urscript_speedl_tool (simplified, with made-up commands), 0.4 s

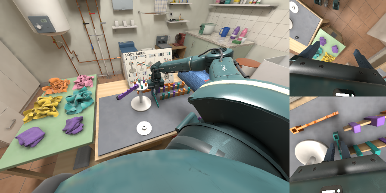R 72 492 540, 0 100 0, 98 0 22, 21. L -409 37 31, 0 100 0, -74 0 -67, 110. Base. Head -42 44. Camera 543, 0 69 72, 100 0 0

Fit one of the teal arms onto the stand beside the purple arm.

right: speedl(in_tool([0.000, 0.000, 0.053, 0.00, 0.00, 0.00]), a=5)
right: rq_move(207)
left: speedl(in_tool([0.000, 0.000, 0.000, 0.00, 0.00, 0.00]), a=5)
left: rq_move(0)
set_base([0.000, 0.000, 0.000])
set_head([0.00, 0.00])
